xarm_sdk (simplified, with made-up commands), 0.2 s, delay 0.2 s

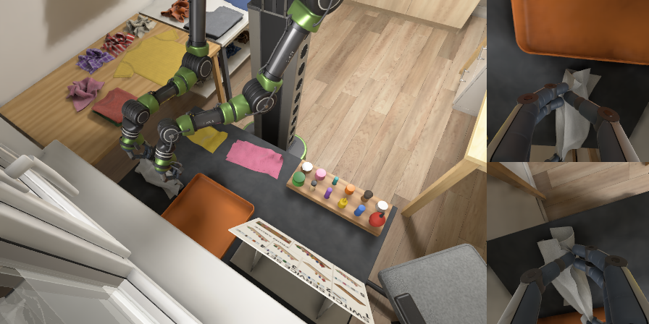R 605 -241 71, 0 -1 -100, -98 20 0, 0, tips 0 2 143, 12 15 146, -12 15 146. L 606 -61 71, 0 -1 -100, 100 0 0, 0, tips 0 2 143, 12 -8 148, -12 -13 144. Base. Camera 831 509 1000, -40 -34 -85, -56 83 -7
right.set_servo_cartesian([604.6, -240.5, 70.6, -179.7, -0.3, -101.4])
right.set_gripper_position(0)
right.move_thumb(0.0, 1.8, 142.9)
right.move_index(11.5, 14.7, 146.2)
right.move_middle(-11.5, 14.5, 145.9)
left.set_servo_cartesian([605.9, -60.5, 71.1, 179.8, 0.5, 89.7])
left.set_gripper_position(0)
left.move_thumb(0.0, 2.3, 143.0)
left.move_index(11.5, -7.5, 147.5)
left.move_middle(-11.5, -12.6, 144.0)
base.move(0.0, 0.0, 0.0)

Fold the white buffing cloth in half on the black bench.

right.set_servo_cartesian([572.1, -239.9, 46.1, -179.7, -0.3, -101.4])
right.move_thumb(0.0, 6.8, 140.5)
right.move_index(11.5, 6.8, 143.2)
right.move_middle(-11.5, 8.6, 143.8)
left.set_servo_cartesian([572.8, -60.8, 46.5, 179.8, 0.5, 89.7])
left.move_thumb(0.0, -2.8, 140.7)
left.move_index(11.5, 3.4, 142.5)
left.move_middle(-11.5, -12.7, 144.0)
